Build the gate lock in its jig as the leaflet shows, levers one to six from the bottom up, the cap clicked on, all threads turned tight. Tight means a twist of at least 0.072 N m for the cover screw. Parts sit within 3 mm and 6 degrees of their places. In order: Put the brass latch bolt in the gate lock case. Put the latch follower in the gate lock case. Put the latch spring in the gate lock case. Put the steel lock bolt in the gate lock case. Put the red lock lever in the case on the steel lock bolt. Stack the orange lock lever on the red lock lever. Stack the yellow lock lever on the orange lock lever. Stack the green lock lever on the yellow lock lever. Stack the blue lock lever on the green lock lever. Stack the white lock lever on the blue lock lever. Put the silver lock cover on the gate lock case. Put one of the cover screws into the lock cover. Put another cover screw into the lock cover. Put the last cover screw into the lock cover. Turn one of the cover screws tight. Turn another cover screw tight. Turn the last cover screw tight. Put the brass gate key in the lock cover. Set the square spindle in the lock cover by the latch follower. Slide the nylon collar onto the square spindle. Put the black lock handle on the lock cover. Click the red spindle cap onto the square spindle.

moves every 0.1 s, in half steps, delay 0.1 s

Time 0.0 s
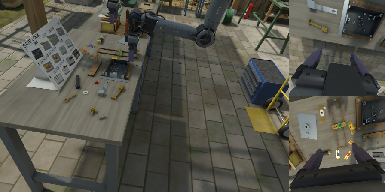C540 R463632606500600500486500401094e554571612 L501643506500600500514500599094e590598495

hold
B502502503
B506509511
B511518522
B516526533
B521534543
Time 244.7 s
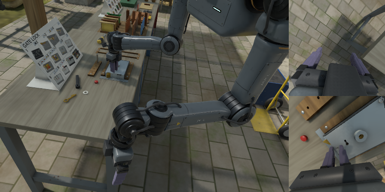C540 R473677520500600500550500587019e547604478 L491648336483598495470500596094e586605367

R499490514500434500500
R498498515499432498500
R496500517500432500500
R498500515500430500500
R499500514500430500500
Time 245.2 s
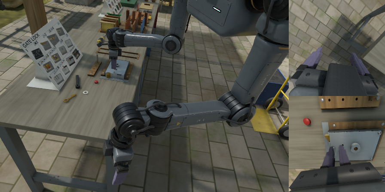C540 R472674524500600500492500600019e550605482 L491648336483598495470500596094e586605367

R498500515500430500500
R496500517500430500500
R498500515500432500500
R498500515498432501500
R498500515498430501500
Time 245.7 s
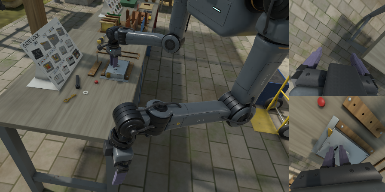C540 R472674528500600501431500572019e550605485 L491648336483598495470500596094e586605367

R498500515500430500500
R498500515500430500500
R498500515500430500500
R496500514500432500500
R496500517500432500500e490498525
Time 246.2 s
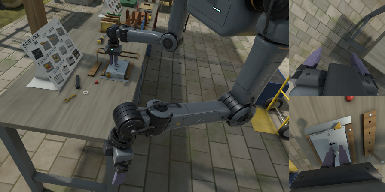C540 R471674532500600500401500513019e548605488 L491648336483598495470500596094e586605367

R496498517500430500500e490498528
R499498517500430500500
R499500514500432500500
R496500514500432500500
R496500517500430500500
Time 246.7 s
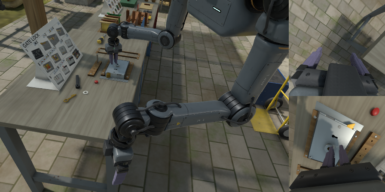C540 R470674537500600500414500449019e546604494 L491648336483598495470500596094e586605367

R498500515500430500500
R498500515499430498500
R498500515499430498500
R498500515500432500500e491488545
R500500516500432500500
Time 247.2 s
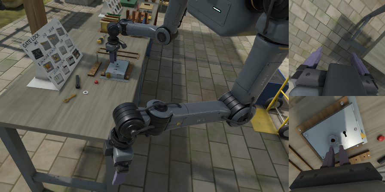C540 R469674541500600500465500406019e542602503 L491648336483598495470500596094e586605367

R499500517500430500500
R495500515498430501500
R498500515500432500500
R499500517500432500500
R498500515500430500500
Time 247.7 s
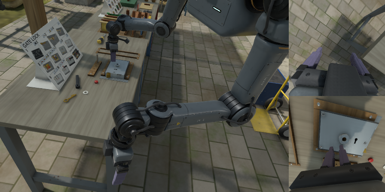C540 R469674545500600501531501405019e541598517 L491648336483598495470500596094e586605367

R498500515500430500500
R498500515500432500500
R498498515500432500500
R498498515500430500500
R498500515500430500500e491478532
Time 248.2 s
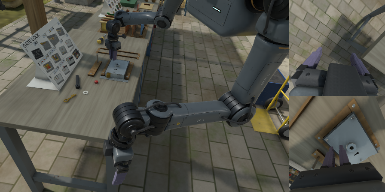C540 R468674550500600501583500445019e540591530 L491648336483598495470500596094e586605367

R496500517500430500500e490478528
R498500515500430500500
R499500517500432500500
R498500515500432500500
R498500515500430500500
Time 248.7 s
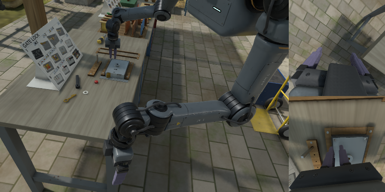C540 R467674554500600501600500509019e538584539 L491648336483598495470500596094e586605367

R498498515500430500500
R498500515500430500500e487480519
R498502515500434500500e486482515
R498504513498440501500e488482513
R496506511500456500500e489488509
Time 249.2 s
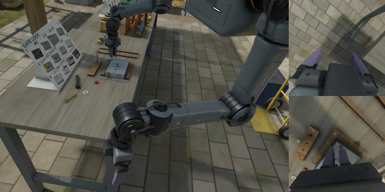C540 R467675558500600500573500568019e534577545 L491648336483598495470500596094e586605367

R500510506500472500500
R498508501500486500500
hold
R500500500
hold
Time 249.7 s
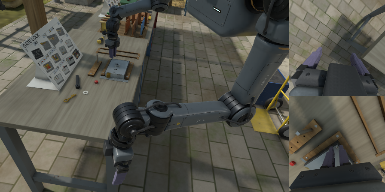C540 R466676560500600500554500584019e532576546 L491648336483598495470500596094e586605367

hold
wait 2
R502508499
R503518497
R503522497
R502520499
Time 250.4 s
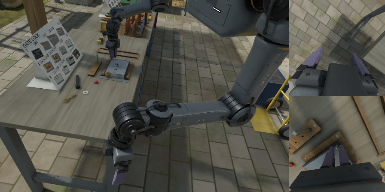C540 R467679559500600500555500584019e532576545 L491648336483598495470500596094e586605367

hold
hold
R500500500
R500500500500500500482
hold
hold
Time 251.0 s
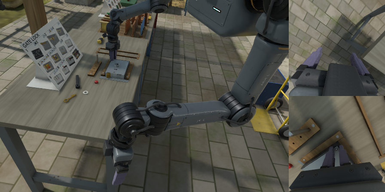C540 R467681559500600500555500584019e531577544 L491648336483598495470500596094e586605367

hold
hold
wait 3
R501500502500546500500
R498502501500594500500
R500502503500608500500e511530470
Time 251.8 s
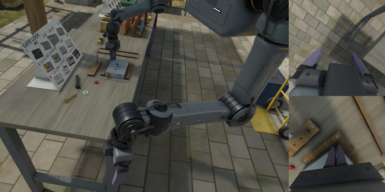C540 R467681559500600500566500575008e532578544 L491648335483598495470500596094e586605367

R501500502500610500500
R501500502500610500500
R501500502500608500500
R501500502500610500500e507532462
R501500502499610498500
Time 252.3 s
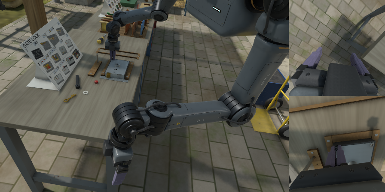C540 R466681559499600500598501482008e535585536 L491648335483598495470500596094e586605367

R503500503499610498500
R504500502500610500500e505532451
R503500500500610500500
R503500500499608498500
R503500500499608498500
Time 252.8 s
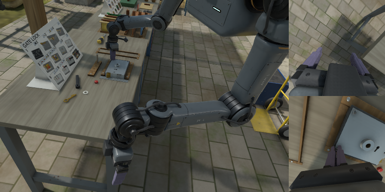C540 R466681559499600500533501405008e536594523 L491648335483598495470500596094e586605367

R503500500499608498500
R504500499499610498500
R503500497499610498500
R503500497499610498500
R503500497497608500500
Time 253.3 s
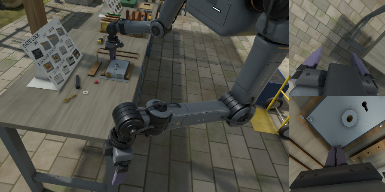C540 R466681560500600501435500424008e535599511 L491648336483598495470500596094e586605367

R502500496498608501500
R502500496500610500500
R502500496499610498500
R500500497497610500500
R500500497498608501500
